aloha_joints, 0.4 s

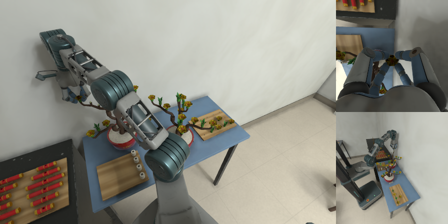R joints 34 -44 41 40 10 91 61, 705 -20 320, 13 3 -99, 47 -88 4, 28, tips 0 -23 157, 24 0 156, 0 24 156, -23 0 157. Torso joints 594. Base. Head -45 44. Camera -2 105 790, 51 -51 -69, -71 -71 0
[0.595, -0.762, 0.723, 0.691, 0.177, 1.591, 1.073, 0.18, 0.000, -0.023, 0.157, 0.024, 0.000, 0.156, 0.000, 0.024, 0.156, -0.023, 0.000, 0.157, 0.594, 0.000, 0.000, 0.000, -0.787, 0.767]

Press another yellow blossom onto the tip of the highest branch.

[0.628, -0.804, 0.745, 0.678, 0.197, 1.584, 1.061, 0.08, 0.000, -0.017, 0.154, 0.013, -0.001, 0.152, 0.001, 0.014, 0.152, -0.013, -0.001, 0.152, 0.594, 0.000, 0.000, 0.000, -0.787, 0.767]
